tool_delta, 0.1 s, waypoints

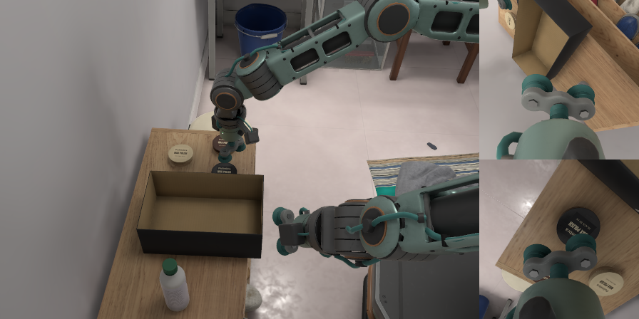R -18 803 737, 2 100 0, -68 1 -73, 40. L 72 657 423, -46 75 47, 13 59 -80, 40. Camera 1419, 0 75 66, 100 0 0

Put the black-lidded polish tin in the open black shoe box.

R500504534499499508500 L521496525512489489500
